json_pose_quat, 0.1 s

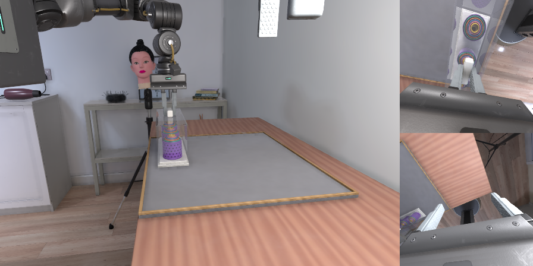R 574 -136 1134, 0 0 -100, 0 -100 0, 110. L 368 409 946, 1 0 -100, -98 -22 -1, 17. Camera 517 -375 1094, -6 96 -27, 100 6 -1
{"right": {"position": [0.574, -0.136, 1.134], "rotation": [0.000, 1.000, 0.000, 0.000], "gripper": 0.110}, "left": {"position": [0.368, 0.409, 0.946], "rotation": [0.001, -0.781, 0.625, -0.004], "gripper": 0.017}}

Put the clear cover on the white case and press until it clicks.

{"left": {"position": [0.369, 0.409, 0.926], "rotation": [0.002, -0.781, 0.625, -0.005], "gripper": 0.010}}
